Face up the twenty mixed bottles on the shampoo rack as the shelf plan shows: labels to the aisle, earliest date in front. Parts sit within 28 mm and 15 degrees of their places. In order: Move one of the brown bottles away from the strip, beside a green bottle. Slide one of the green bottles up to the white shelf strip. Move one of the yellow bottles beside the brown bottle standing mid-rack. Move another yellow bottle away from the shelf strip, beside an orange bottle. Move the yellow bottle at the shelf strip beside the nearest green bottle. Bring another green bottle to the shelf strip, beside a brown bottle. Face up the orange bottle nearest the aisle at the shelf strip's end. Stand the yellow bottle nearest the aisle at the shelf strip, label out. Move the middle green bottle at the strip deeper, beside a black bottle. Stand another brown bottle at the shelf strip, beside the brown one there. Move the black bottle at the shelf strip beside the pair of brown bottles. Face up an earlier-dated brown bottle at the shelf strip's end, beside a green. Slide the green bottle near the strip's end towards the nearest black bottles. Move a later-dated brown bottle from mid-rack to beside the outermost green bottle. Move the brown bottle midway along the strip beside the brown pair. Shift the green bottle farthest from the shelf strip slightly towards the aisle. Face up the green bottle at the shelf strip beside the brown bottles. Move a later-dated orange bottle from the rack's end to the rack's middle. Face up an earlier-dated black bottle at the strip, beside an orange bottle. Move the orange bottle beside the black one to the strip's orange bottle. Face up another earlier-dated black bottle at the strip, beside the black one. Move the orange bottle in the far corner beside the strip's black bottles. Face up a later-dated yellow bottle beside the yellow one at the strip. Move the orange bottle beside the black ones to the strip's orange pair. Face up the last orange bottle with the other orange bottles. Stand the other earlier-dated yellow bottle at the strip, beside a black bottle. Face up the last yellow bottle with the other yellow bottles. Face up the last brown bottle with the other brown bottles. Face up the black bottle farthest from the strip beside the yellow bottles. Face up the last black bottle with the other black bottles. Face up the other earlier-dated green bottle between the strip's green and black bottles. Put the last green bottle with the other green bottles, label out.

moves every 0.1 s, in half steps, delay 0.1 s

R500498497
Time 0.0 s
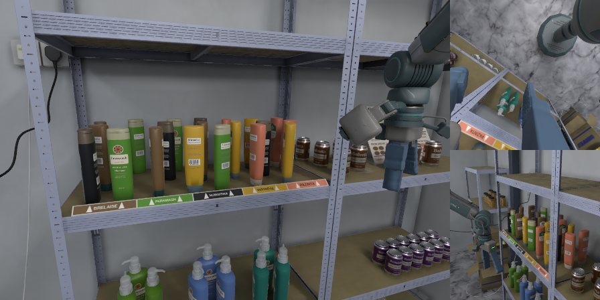C512 R597550380500600500420500440090e590442295

E510506
E536521
E569540
E598557
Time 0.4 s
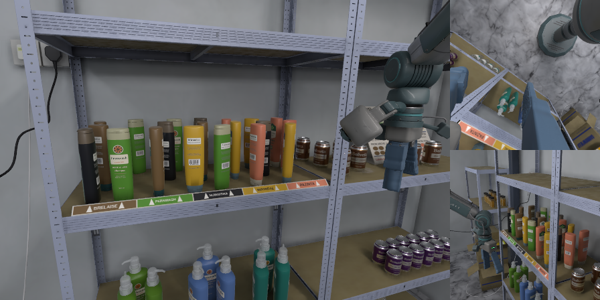C512 R597550380500600500420500440090e590442295

E610564
E602559
E574543
hold
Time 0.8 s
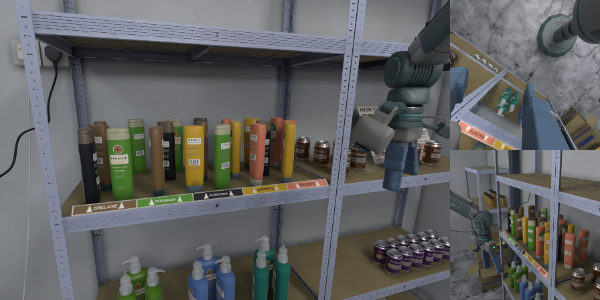C512 R597550380500600500420500440090e590442295

hold
hold
hold
hold
hold
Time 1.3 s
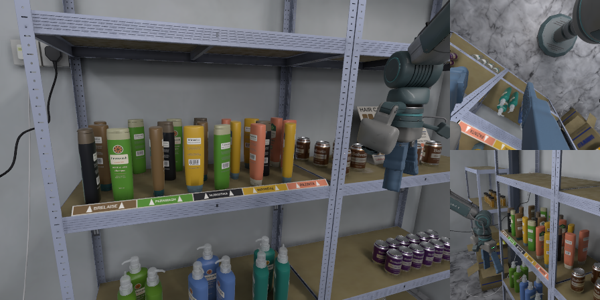C512 R597550380500600500420500440090e590442295

hold
R500500497
R500506497e500512503
R500518497e499524502
R499530494e500534500
R500538497e500540503
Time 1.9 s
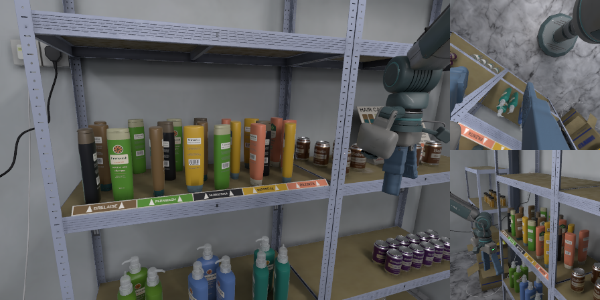C512 R597555380500600500420500440090e590446295

R500546497e501544506
R500548497e500546507
R500546497e499544504
R500538497e499542502
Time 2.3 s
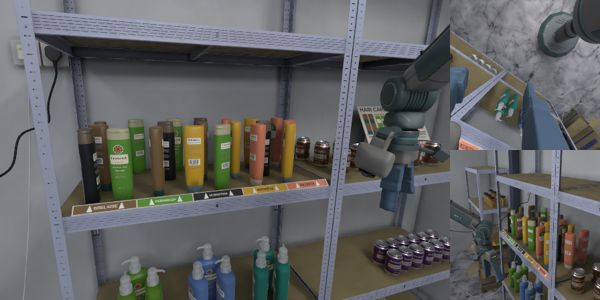C512 R597565380500600500420500440090e590456296

R500538497e499542502
R500538497e499542502
R500538497e499542502
R500538497e499542502
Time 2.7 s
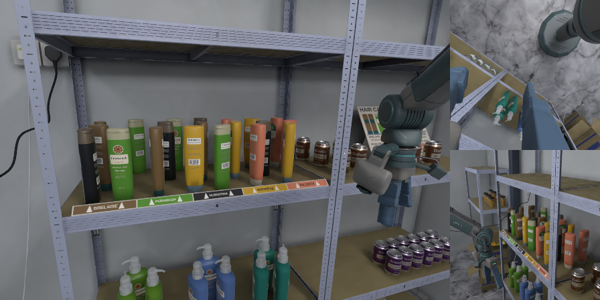C512 R597574380500600500420500440090e590464296

R500538497e499542502
R500536497e500542500
R500538497e500542500
R500540497e500544503
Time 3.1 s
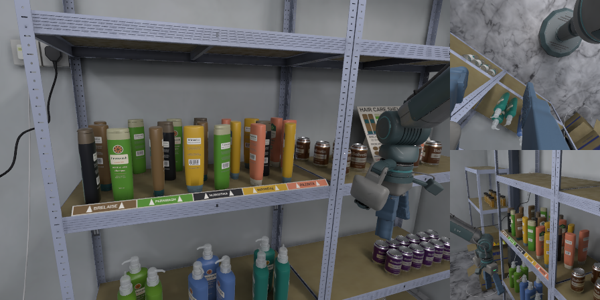C512 R597582380500600500420500440090e590473296

R500542497e500544503
R500540497e499544502
R500540497e499544502
R500540497e499544502
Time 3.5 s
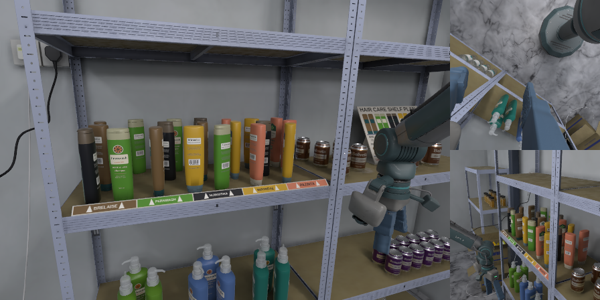C512 R597592380500600500420500440090e590482296

R500540497e499544502
R500540497e499544502
R500538497e500544500
R500532497e500542497
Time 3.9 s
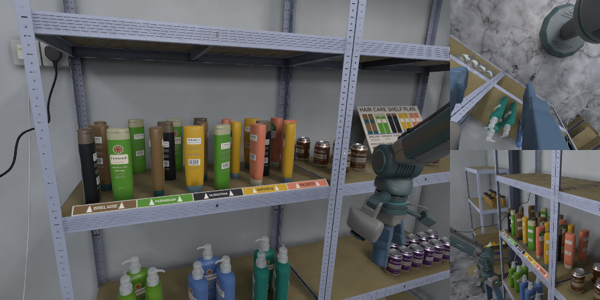C512 R597601380500600500420500440090e590491296

R500522497e500536497
R500510497e498522499
R500502497
hold
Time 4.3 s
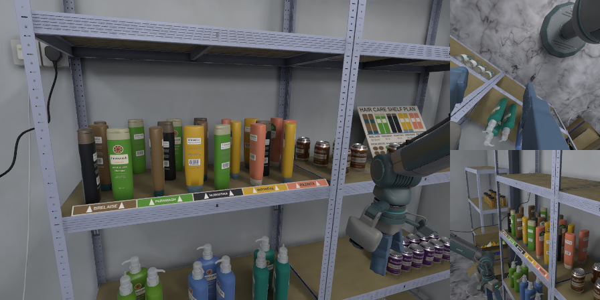C512 R597604380500600500420500440090e590496295

hold
hold
hold
R494476485505498504462
R487452470510496507500
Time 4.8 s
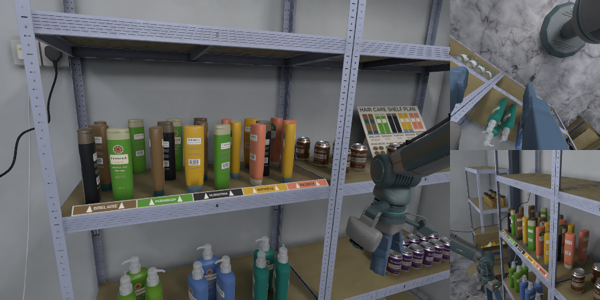C512 R597604379500600500420500440090e590495293

R481428455513492510500
R478418450514490511500
R476412450516490513500
R477410447516492516500
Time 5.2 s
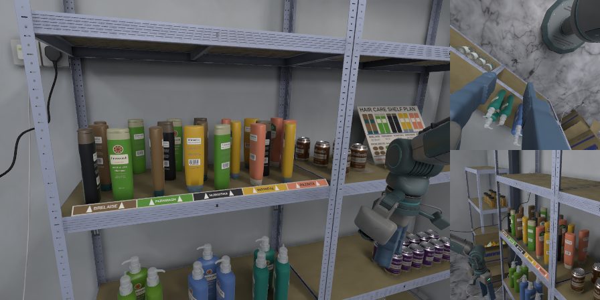C512 R593589371493599510424501436052e589489274

R475410446515492516500
R476410446515490516500
R474410446513490515500
R476408447513490515500
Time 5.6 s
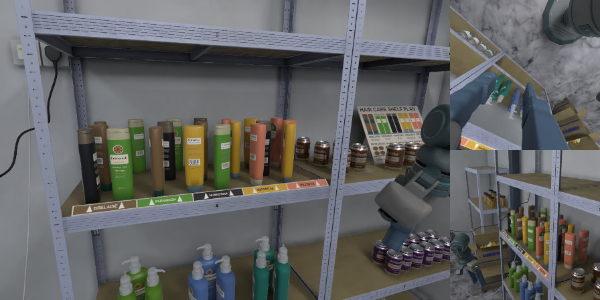C512 R588570360481596521428501431052e587487253

R474408446514490514500
R475410446515490516500
R475410444514490517500
R476408446513490518500
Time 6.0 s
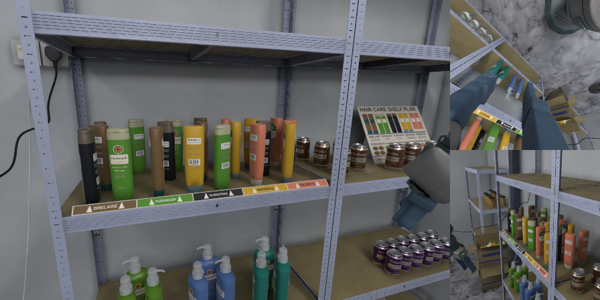C512 R582551349469590530433501426052e583488236

R475408447512490516500
R476408447511490517500
R476410445512490518500
R475408446512490519500
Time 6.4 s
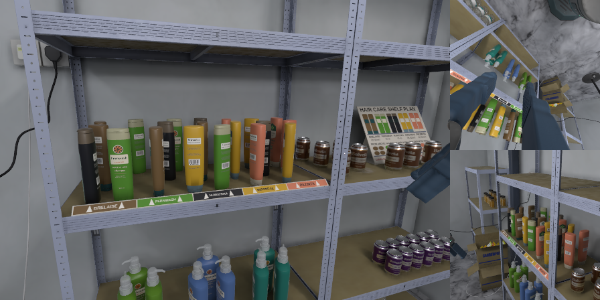C512 R577532338456583535438501421052e578491224

R476408445512490519500
R476408446510490517500
R477410446510490518500
R478414450510490518500
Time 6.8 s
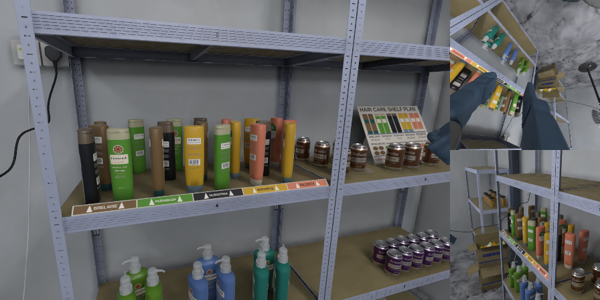C512 R571513326444573539444501417052e571494219

R482426457510492515500
R486440466507492512500
R492466479502496508500
R499488494500498504500
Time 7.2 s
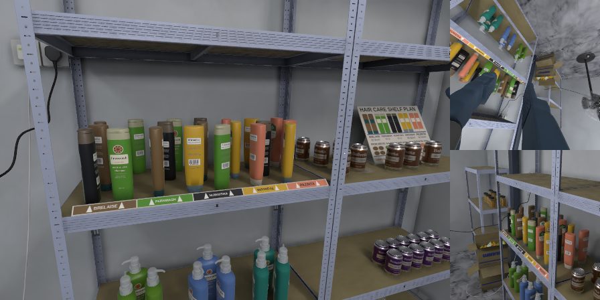C512 R568499317436565540448501414052e566495218

hold
hold
hold
hold
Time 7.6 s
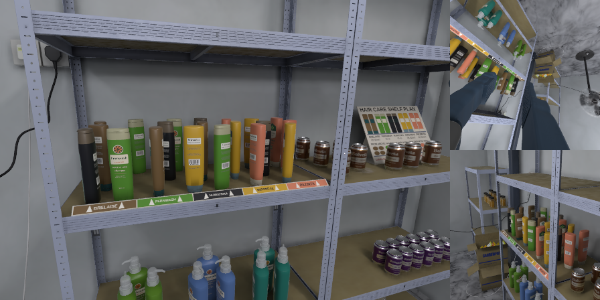C512 R568499317435564540448501414052e566495218

R502498499
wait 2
B502501499
R502498499 B506504497
B513508495
B520512492
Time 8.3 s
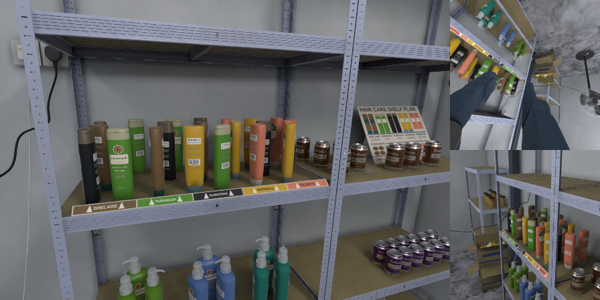C512 R567499318435564540448500415052e563495220

B527516488
B534520485
B540524483
B545527481
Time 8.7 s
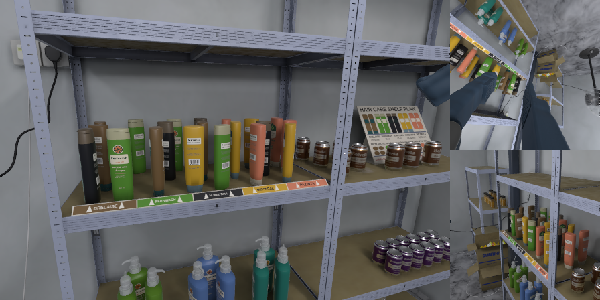C512 R556498324436564542445500417052e547495227

B550530479
B554532477
B558534475
B561535474
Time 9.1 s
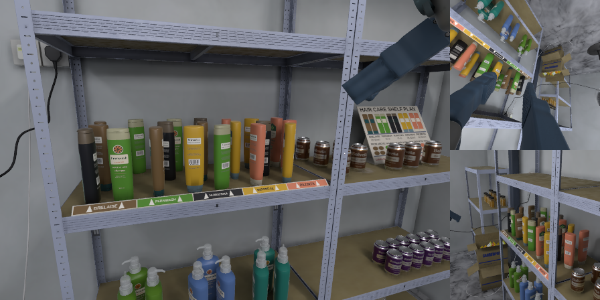C512 R538499336439564546440501420052e522495240

B563536473
B563537473
B563537473
B562537473
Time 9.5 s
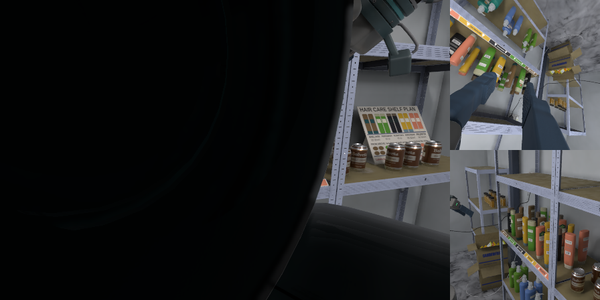C512 R517499353443564551434500425052e493495258

B561536474
B559534475
B556532476
B551530478
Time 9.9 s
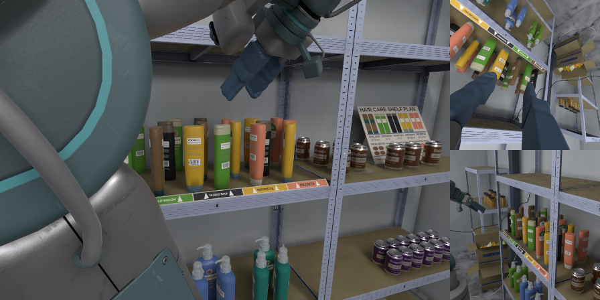C512 R498499370447564555428501430052e468495277

B547528480
B542525483
B536521485
B529517487
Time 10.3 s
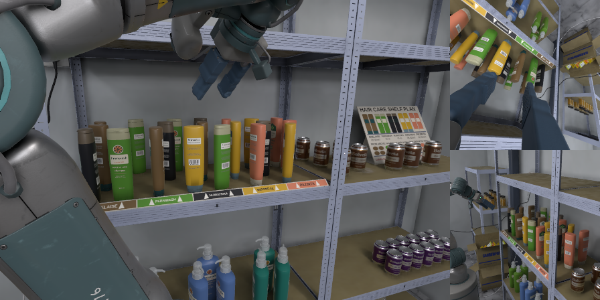C512 R484499384450564558424501435052e451495292

B522513490
B515510494
B508505497
hold
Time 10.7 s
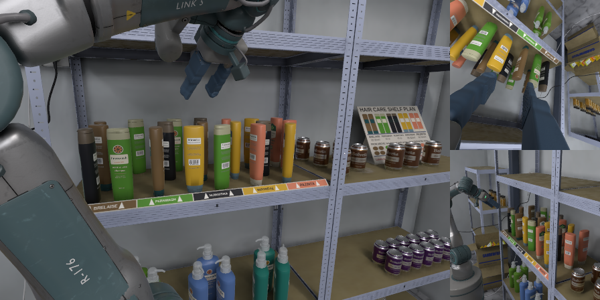C512 R479499390452564559423501437052e444495298

hold
hold
R500498500
hold
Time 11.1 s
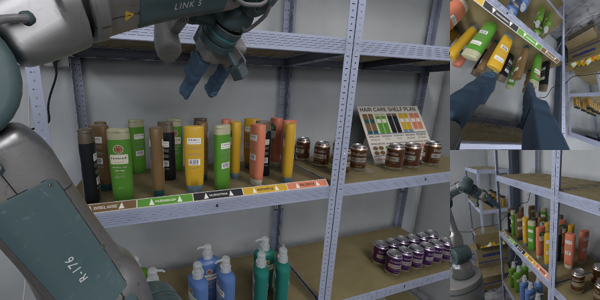C512 R479499390452564559423501437052e444495298

hold
hold
B500493500
B501480500
B501466500
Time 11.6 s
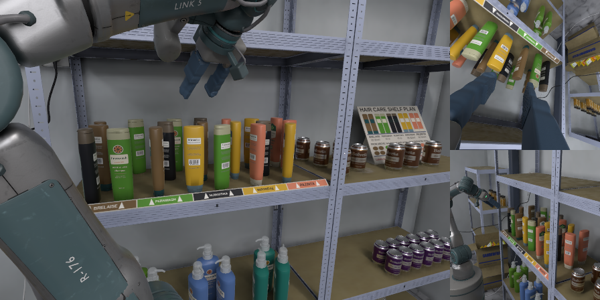C512 R481498391452564560423501437052e447495299

B501454500
B501445500
B502439500
B502437500
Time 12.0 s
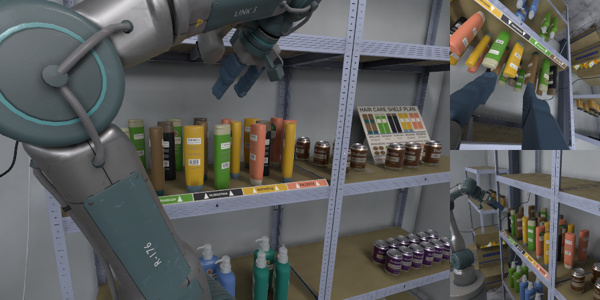C512 R503498398452564559423501437052e468495306

B502439500
B501444500
B501453500
B501465500
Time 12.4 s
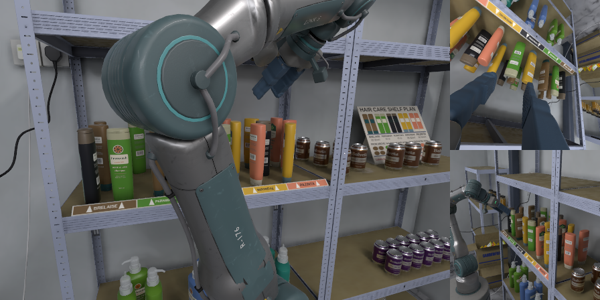C512 R526499406452564559423500437052e491495313

B501480500
hold
hold
hold
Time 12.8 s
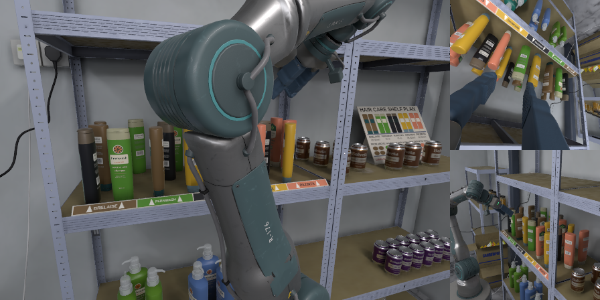C512 R530498407452564559423501436052e495495315

hold
hold
hold
hold
B500494500
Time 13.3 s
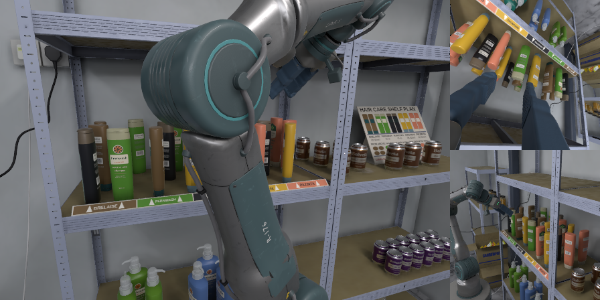C512 R530499408452564559423500437052e495495315

B500483500
B500469500
B500456500
B500446500
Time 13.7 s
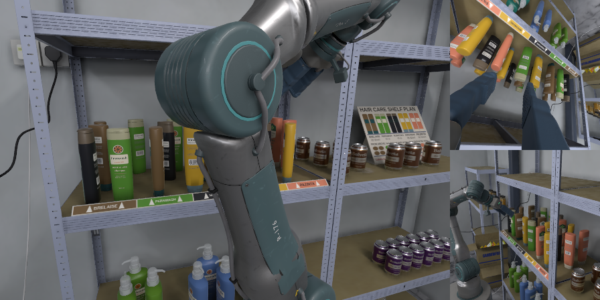C512 R538498410452564560423501437052e506495319

B501439500
B501437500
B500438500
B500443500
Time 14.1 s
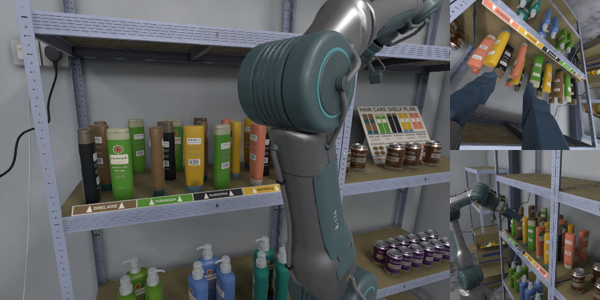C512 R563499418452564559423500437052e531495326

B500451500
B500463500
B500476500
hold
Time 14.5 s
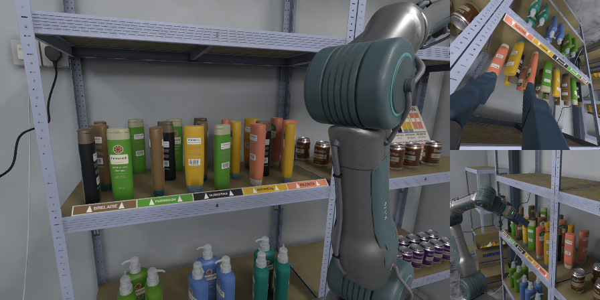C512 R581499424451564559423500437052e547495331

hold
hold
hold
R507500501
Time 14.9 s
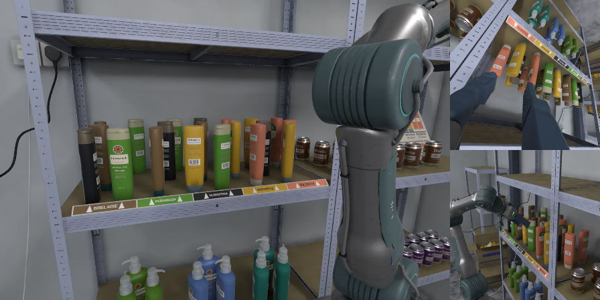C512 R582498424452564559423501437052e547495332

R526502506502506501500
R551504514502512501500
R576508524503518503500
R592512531503520502500
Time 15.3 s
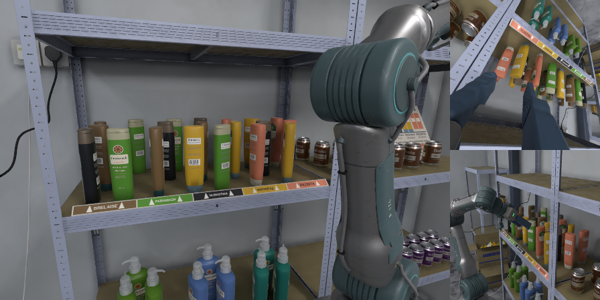C512 R589499426455564563419500441052e548494337

R600514533503522502500
R603514532504524501500
R604512530506526501500
R602512531505526503500
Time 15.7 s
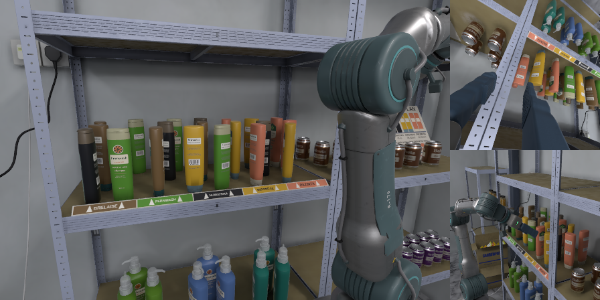C512 R610502433464561571411500455052e555490345

R603512531504524502500
R604514531504524500500
R603512532506526500500
R602512530506526500500
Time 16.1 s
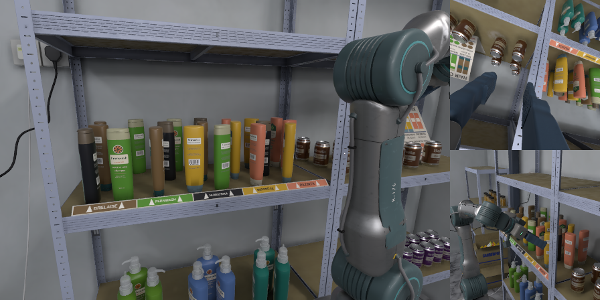C512 R632505439476558578404500471052e565488351

R601512531506526500500
R601512532506524499500
R601512534506524499500
R600512536506524499500
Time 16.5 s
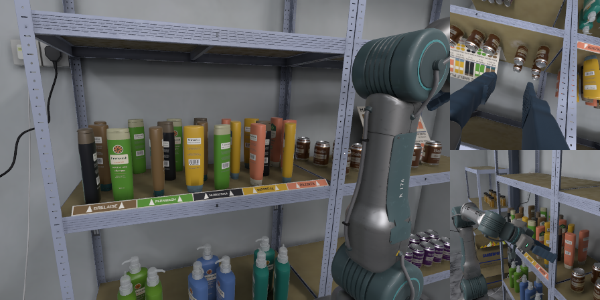C512 R653508446489555583401500487052e576487356

R596510543506524499500
R590508551506522500500
R588508557506520500500
R585510559508518498500
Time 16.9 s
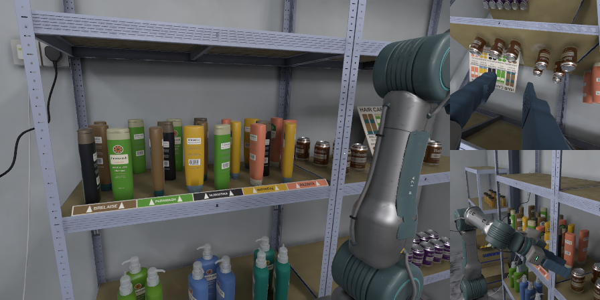C512 R674511456502552585400500503052e589488362

R584510561508518498500
R585508562508518497500
R585508562506516497500
R584508560508516499500
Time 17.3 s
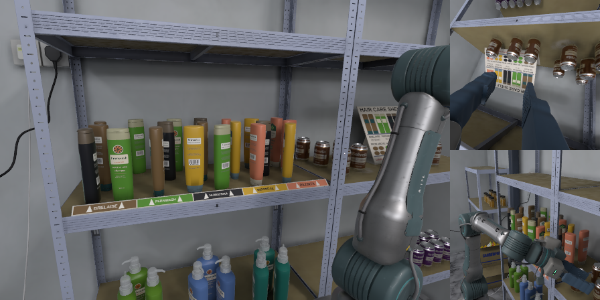C512 R692514469513548587401500515052e603491370

R584508562508518499500
R583508562507518497500
R582508561507518496500
R583508560508518498500
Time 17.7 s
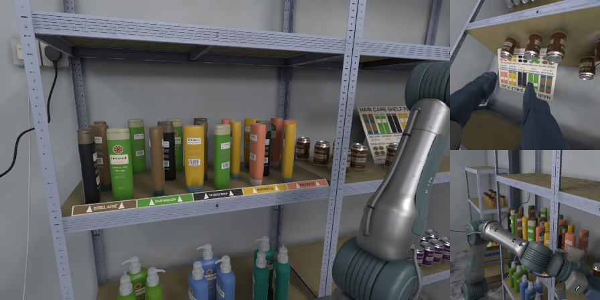C512 R711516482523545586403500526052e616497379

R585508559508518498500
R583508561507518496500
R582506561507516495500
R578506558507516497500
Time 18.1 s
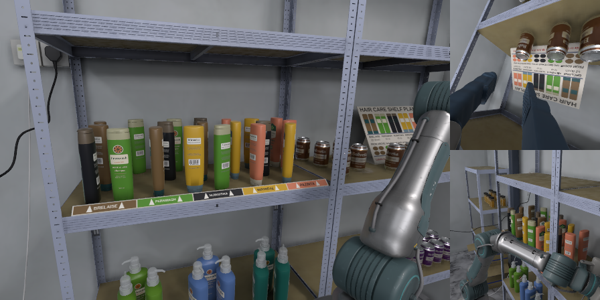C512 R729519494534541584407500537052e630508391

R569506548507514497500
R550502539505512498500
R528496520
R508496507
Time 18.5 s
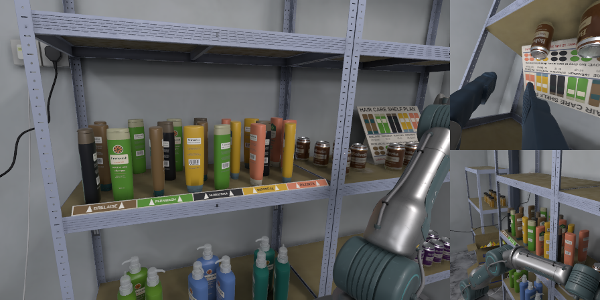C512 R742521504542539582411500545052e639519399

hold
hold
hold
hold
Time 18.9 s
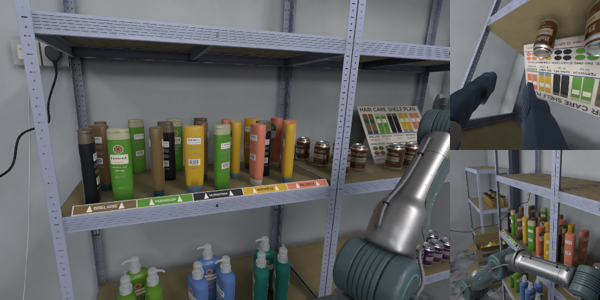C512 R743521505542538582411500546052e639519399

hold
R497496495
R495494494
hold
hold
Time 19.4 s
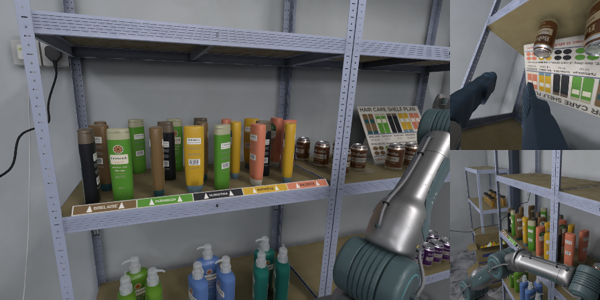C512 R743520504542538582411500546052e639519399

hold
R480496483500498500500
R462492470500494500500
R447484460497490499500
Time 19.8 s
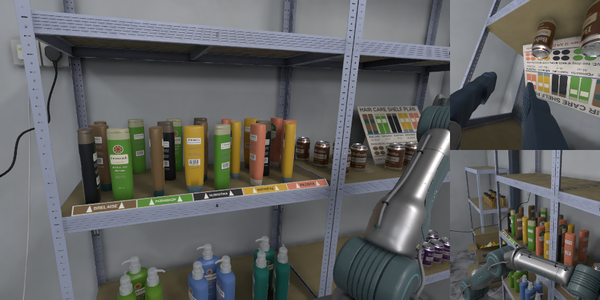C512 R739520502541538583410500544052e635514396

R446488460496490500500
R446492460496490502500
R441490458497488503530
R432488449495486504500
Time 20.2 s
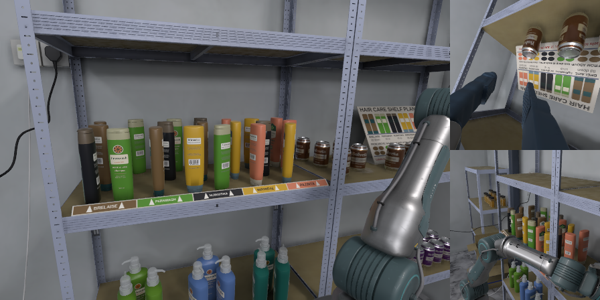C512 R728518494534540585407501537052e626504388

R421486442494486502500
R412484434494484502500
R407484433492482502500
R408484433492482502500
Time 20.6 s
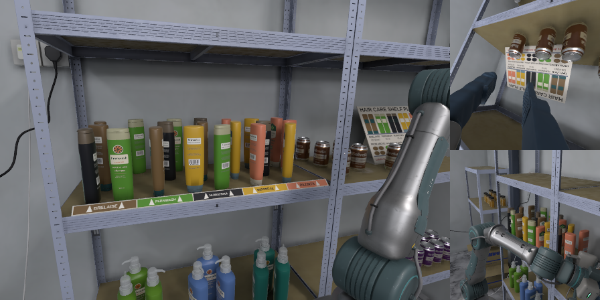C512 R710516481524543587404501527052e613495377

R407484433492482502500
R408484432492482502500
R407484433492482501500
R408486432492482503500
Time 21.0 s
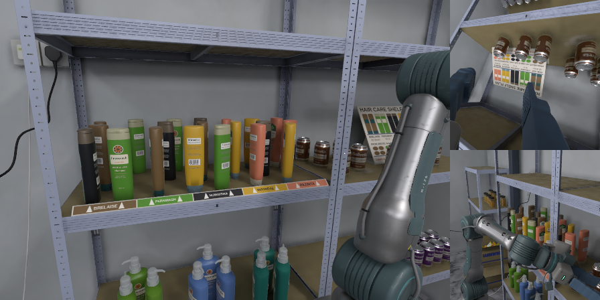C512 R691513468514547587401501515082e598489368

R406486431492480503500
R409484430492480501500
R408484434492482501500
R403488444494484500500
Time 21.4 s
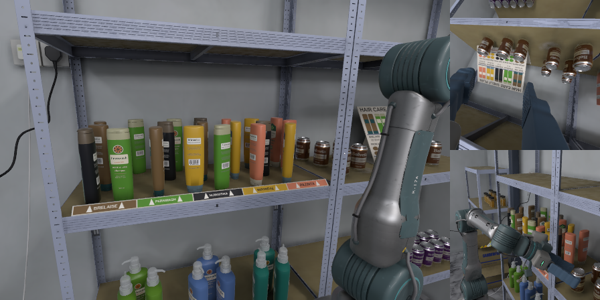C512 R671510454503551586400501502082e584487360

R396494455494484502500
R391500472494486502500
R389504484496488500500
R387506488496488500500
